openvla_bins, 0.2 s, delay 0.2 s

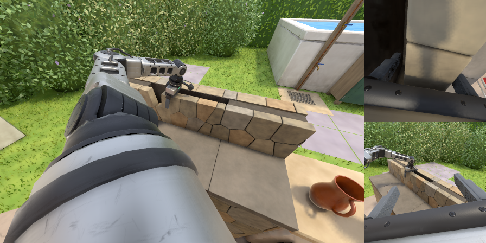R 360 48 27, -37 -59 72, 87 -49 4, 110. L -65 -118 723, -23 63 74, -39 64 -66, 94. Base. Head 63 43. Camera 1358, 0 -73 -69

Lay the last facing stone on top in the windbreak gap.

128 128 128 128 128 128 255 135 112 106 134 134 121 219 128 128 128 128 128
